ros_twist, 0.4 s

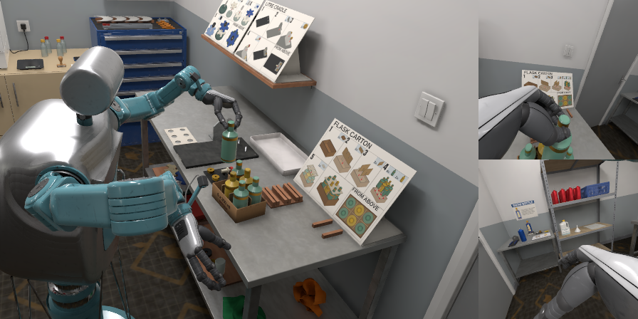R 456 -308 221, 77 -15 -61, -19 -98 0, 96, tips 15 -12 123, 21 106 124, 4 106 125. L 498 221 320, 22 -77 -60, -96 -28 0, 15, tips 15 -31 125, 21 -62 125, 4 -61 125. Base. Camera 387 -973 872, 11 86 -49, 99 -8 8

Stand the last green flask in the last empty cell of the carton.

right_twist: {linear: {x: 0.000, y: 0.000, z: 0.000}, angular: {x: 0.00, y: 0.00, z: 0.00}}
right_gripper: {position: 0.096}
right_thumb: {thumb_x: 0.000, thumb_y: 0.000, thumb_z: 0.000}
right_index: {index_x: 0.000, index_y: 0.000, index_z: 0.000}
right_middle: {middle_x: 0.000, middle_y: 0.000, middle_z: 0.000}
left_twist: {linear: {x: -0.022, y: 0.082, z: -0.133}, angular: {x: 0.02, y: 0.00, z: 0.14}}
left_gripper: {position: 0.001}
left_thumb: {thumb_x: 0.000, thumb_y: 0.000, thumb_z: 0.000}
left_index: {index_x: 0.000, index_y: 0.000, index_z: 0.000}
left_middle: {middle_x: 0.000, middle_y: 0.000, middle_z: 0.000}
cmd_vel: {linear: {x: 0.000, y: 0.000}, angular: {z: 0.000}}
